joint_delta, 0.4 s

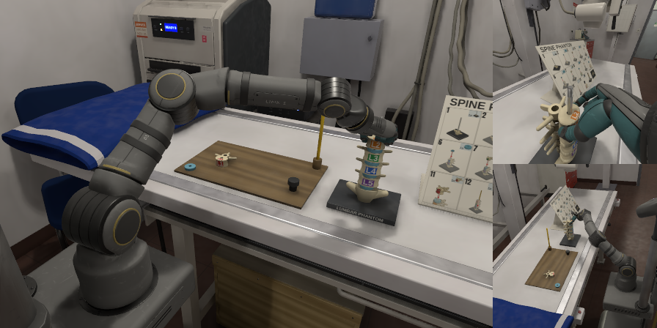R joints -4 47 -74 79 78 41 13, 554 -379 192, 65 10 -75, 15 -99 0, 25, tips 13 12 104, 13 63 105, 6 37 53. Torso joints 403. Base. Camera -239 -436 515, 78 41 -47, 47 -88 1

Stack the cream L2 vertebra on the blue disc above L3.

R500500500500500501500504t500497500i499503500m500500500 B500500500
